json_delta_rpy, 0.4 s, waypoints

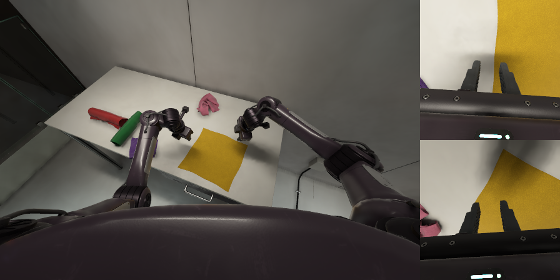R 557 -155 991, 24 9 -97, -96 -8 -25, 32. L 543 127 995, 21 -12 -97, -50 -87 1, 31. Base. Head 0 58. Camera 126 0 1641, 53 0 -85, 0 -100 0

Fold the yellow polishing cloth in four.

{"right": {"position": {"x": 20.5, "y": 31.2, "z": -23.8}, "rotation": {"roll": -6.5, "pitch": 4.3, "yaw": 24.4}}, "left": {"position": {"x": -70.9, "y": -41.6, "z": -24.8}, "rotation": {"roll": 3.2, "pitch": 5.4, "yaw": 1.4}}, "base": {"forward": 0.0, "left": 0.1, "turn_left": 0.0}, "head": {"pan": 0.0, "tilt": -0.1}}
